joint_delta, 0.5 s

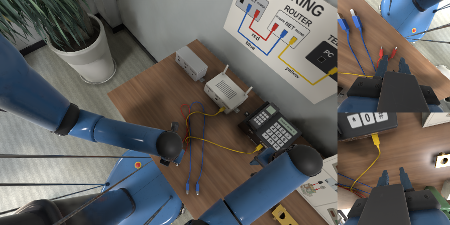R joints 2 9 93 0 -102 -2, 494 -227 99, 0 0 -100, 1 -100 0, 33. L joints -50 -13 110 0 -97 -99, 254 3 62, 0 0 -100, -50 87 0, 33. Torso joints 761. Base. Camera 199 -70 754, 22 30 -93, 81 -59 0

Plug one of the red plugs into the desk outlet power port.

R520466551499480481500 L499502492500506381500 B500500500
